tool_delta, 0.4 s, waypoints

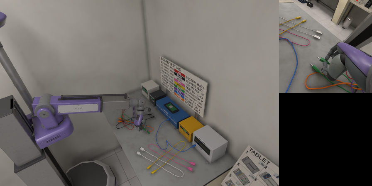R -87 1048 984, 34 94 -7, -69 21 -69, 0, tips 18 37 105, 19 56 104, 7 32 73, -8 28 67, -17 31 58. Base. Camera 1098, -7 57 82, 99 12 0

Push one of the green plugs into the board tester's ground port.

R468462383502497468500t502517487i504485489m500501496r500500496l500500500 B500500500
